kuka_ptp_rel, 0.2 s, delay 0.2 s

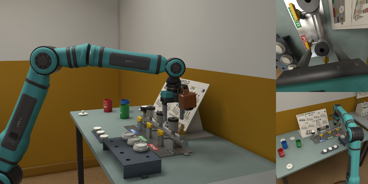R joints 13 18 80 0 82 69, 822 -183 126, -1 0 -100, 99 12 -1, 72. Camera 380 -1315 439, 24 96 -16, 97 -24 0

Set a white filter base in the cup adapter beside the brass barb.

PTP_REL {A1 1.81, A2 -1.74, A3 1.90, A4 0.45, A5 0.08, A6 -1.86}
GRIP(76.3)
